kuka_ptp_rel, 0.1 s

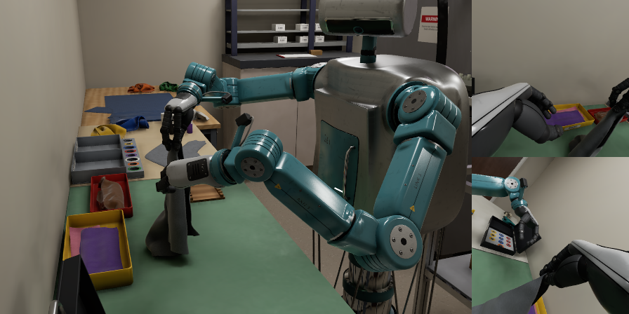R joints 83 35 -65 105 66 -49 19, 549 -13 286, 26 33 -91, 56 71 42, 0, tips 14 43 125, 25 49 125, 4 48 126. L joints 44 32 -12 103 68 -72 46, 562 160 258, -1 -82 -57, -100 1 0, 25, tips 15 -27 125, 21 -67 125, 4 -67 125. Torso joints 322. Base. Camera 701 1020 589, -27 -91 -31, -96 28 0

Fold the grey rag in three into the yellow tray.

R: PTP_REL {A1 -0.50, A2 0.68, A3 0.09, A4 1.89, A5 -1.05, A6 -0.32, A7 1.40}
L: PTP_REL {A1 -0.58, A2 0.04, A3 0.06, A4 0.36, A5 -0.10, A6 0.26, A7 -0.05}
L: GRIP(24.5)
